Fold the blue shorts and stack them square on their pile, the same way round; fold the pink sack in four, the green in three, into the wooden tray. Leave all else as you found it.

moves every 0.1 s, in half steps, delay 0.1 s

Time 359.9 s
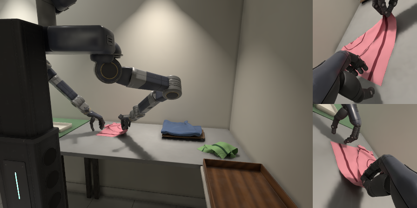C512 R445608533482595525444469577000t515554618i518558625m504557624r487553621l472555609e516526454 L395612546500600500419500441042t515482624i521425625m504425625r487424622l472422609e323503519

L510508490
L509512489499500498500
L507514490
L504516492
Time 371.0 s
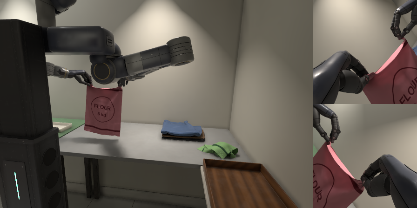C512 R443532518468579552459439568000t515554618i518559625m504557624r487553621l472555609e518488416 L392531525546579540441561448000t515452621i516439626m504443625r488448622l472446609e276494478

hold
hold
hold
hold
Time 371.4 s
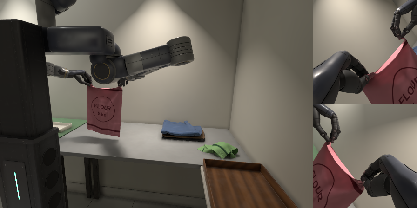C512 R443532518468579552459439568000t515554618i518559625m504557624r487553621l472555609e518488416 L392531525546579540441561448000t515452621i516439626m504443625r488448622l472446609e276494478

hold
hold
hold
hold
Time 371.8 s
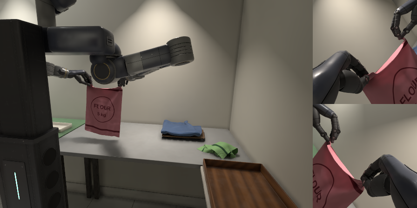C512 R443532518468579552459439568000t515554618i518559625m504557624r487553621l472555609e518488416 L392531525546579540441561448000t515452621i516439626m504443625r488448622l472446609e276494478

hold
hold
hold
hold
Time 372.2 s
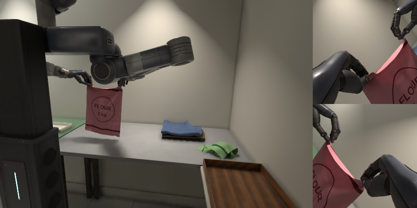C512 R443532518468579552459439568000t515554618i518559625m504557624r487553621l472555609e518488416 L392531525546579540441561448000t515452621i516439626m504443625r488448622l472446609e276494478

hold
hold
hold
hold
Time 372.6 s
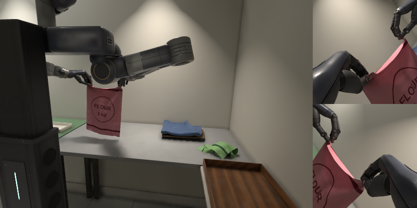C512 R443532518468579552459439568000t515554618i518559625m504557624r487553621l472555609e518488416 L392531525546579540441561448000t515452621i516439626m504443625r488448622l472446609e276494478

hold
hold
hold
hold
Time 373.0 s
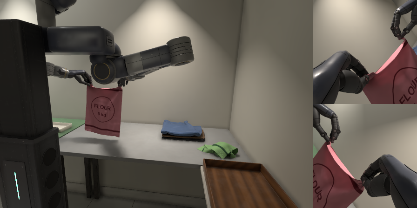C512 R443532518468579552459439568000t515554618i518559625m504557624r487553621l472555609e518488416 L392531525546579540441561448000t515452621i516439626m504443625r488448622l472446609e276494478

hold
hold
hold
hold
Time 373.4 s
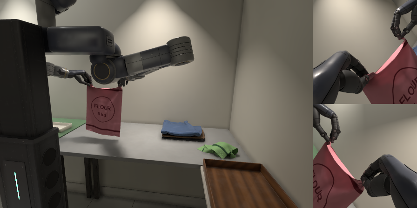C512 R443532518468579552459439568000t515554618i518559625m504557624r487553621l472555609e518488416 L392531525546579540441561448000t515452621i516439626m504443625r488448622l472446609e276494478

hold
hold
hold
R498500497 L498500497
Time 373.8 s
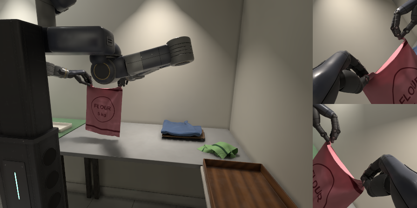C512 R443532518468579552459439568000t515554618i518559625m504557624r487553621l472555609e518488416 L392531525546579540441561448000t515452621i516439626m504443625r488448622l472446609e276494478

L496504495
R498502494 L498506494
R498504494 L498508494
R497504492 L497512492
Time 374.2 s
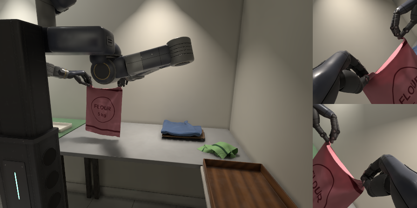C512 R442533517468579552459439568000t515554618i518559625m504557624r487553621l472555609e519489416 L392532525546579540441561448000t515452621i516439626m504443625r488448622l472446609e276496478

R499506491 L494514492
R499506491 L494514492
R496506491 L494514492
R496506491503500500500 L494514492
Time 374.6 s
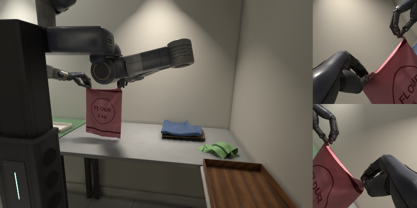C512 R442534516468579553459439568000t515554618i518559625m504557624r487553621l472555609e519491415 L391536524546579540441561448000t515452621i516439626m504443625r488448622l472446609e274501476

R499506491 L496514491502500499500
R499504491 L497512492
R498504494 L495510494
R499502496 L496508495
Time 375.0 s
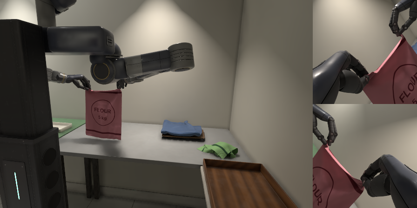C512 R441535514468578553460438567000t515554618i518559625m504557624r487553621l472555609e519494413 L390539522546579541441562448000t515452621i516439626m504443625r488448622l472446609e273507474

R499502496 L498504497
L498502497
hold
hold
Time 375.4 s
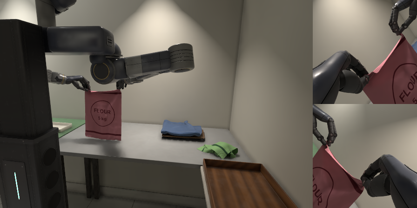C512 R441536514468578553460438567000t515554618i518559625m504557624r487553621l472555609e519495413 L390540522546579541441562448000t515452621i516439626m504443625r488448622l472446609e273508474

hold
hold
hold
hold
